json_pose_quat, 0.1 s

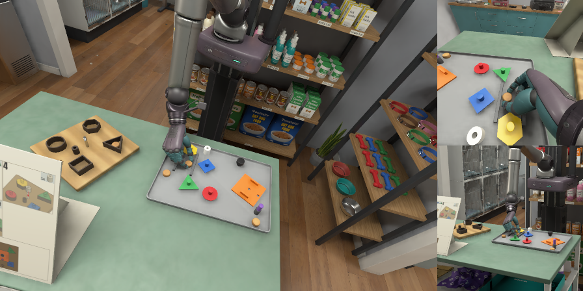R 548 95 19, 2 53 -85, 100 -3 0, 12, tips 16 27 125, 15 63 126, 6 43 74, -10 40 66, -21 39 59. Base. Camera 997 253 633, -69 -11 -72, -36 91 21
{"arm": {"position": [0.548, 0.095, 0.019], "rotation": [0.194, -0.690, -0.669, -0.199], "gripper": 0.012, "thumb": [0.016, 0.027, 0.125], "index": [0.015, 0.063, 0.126], "middle": [0.006, 0.043, 0.074], "ring": [-0.010, 0.040, 0.066], "little": [-0.021, 0.039, 0.059]}, "base": [0.000, 0.000, 0.000]}

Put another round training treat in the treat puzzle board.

{"arm": {"position": [0.548, 0.095, 0.020], "rotation": [0.194, -0.690, -0.668, -0.199], "gripper": 0.000, "thumb": [0.016, 0.035, 0.123], "index": [0.016, 0.055, 0.124], "middle": [0.006, 0.043, 0.071], "ring": [-0.010, 0.040, 0.063], "little": [-0.021, 0.039, 0.058]}}
